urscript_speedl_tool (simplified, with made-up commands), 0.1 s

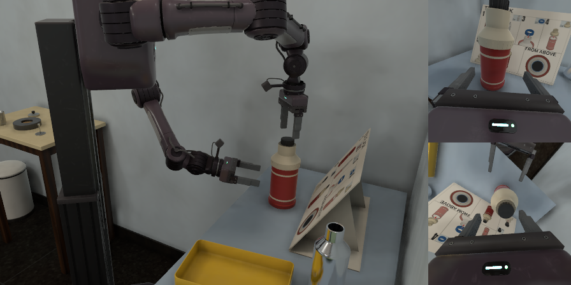R 245 400 1079, 0 100 0, -22 0 98, 85. L 150 571 1093, 98 14 -14, -13 -3 -99, 110. Base. Camera 682, 0 38 92, 100 -1 0

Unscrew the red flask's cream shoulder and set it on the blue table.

right: speedl(in_tool([-0.010, -0.005, 0.009, 0.02, 0.03, 0.18]), a=5)
right: rq_move(58)
left: speedl(in_tool([-0.015, 0.002, 0.006, 0.03, 0.02, 0.12]), a=5)
left: rq_move(0)
set_base([0.000, 0.000, 0.00])
